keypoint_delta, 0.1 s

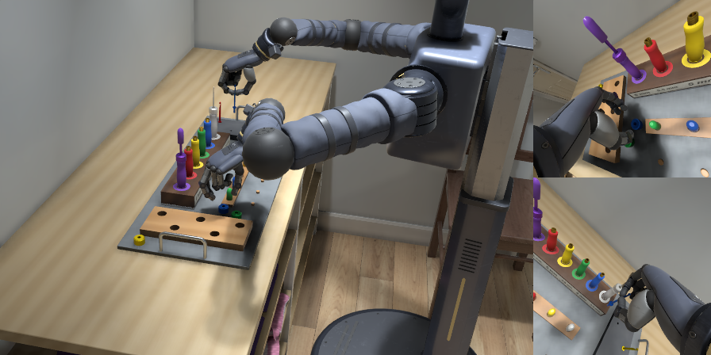R -59 672 1616, -12 99 0, -99 -12 0, 0, tips 18 36 106, 19 51 108, 7 43 67, -10 41 60, -21 41 54. L -67 786 1295, 2 100 -5, 96 0 29, 40, tips 15 -19 124, 24 -74 126, 6 -74 125, -10 -40 66, -21 -39 59. Base. Camera 854, 2 50 87, 100 -5 0

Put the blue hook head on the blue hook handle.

R460487473499500501499500501t500502499i500497499m500500500r500500500l500500500 L501500501495501498503501501t500500500i500500500m500500500r500500500l500500500 B500500500
